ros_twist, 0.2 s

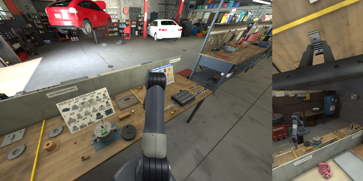R 455 -273 71, 0 0 -100, -100 4 0, 25. Base. Camera 15 109 821, 67 -39 -63, -50 -87 0

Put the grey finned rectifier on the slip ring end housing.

twist: {linear: {x: 0.023, y: 0.192, z: 0.114}, angular: {x: 0.00, y: 0.00, z: 0.02}}
gripper: {position: 0.000}
cmd_vel: {linear: {x: 0.000, y: 0.000}, angular: {z: 0.00}}
